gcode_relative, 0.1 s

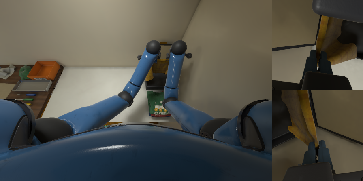R 622 -260 287, 51 -19 -84, 86 0 52, 9. L 619 -127 286, 50 -19 -84, -86 0 -51, 9. Base. Head 0 63. Camera 94 4 796, 45 0 -89, 0 -100 0

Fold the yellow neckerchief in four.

T1 G91 G1 X0.0 Y0.0 Z0.0 A0.0 B0.0 C0.0 S5.3
T2 G91 G1 X0.0 Y0.0 Z0.0 A0.0 B0.0 C0.0 S5.2
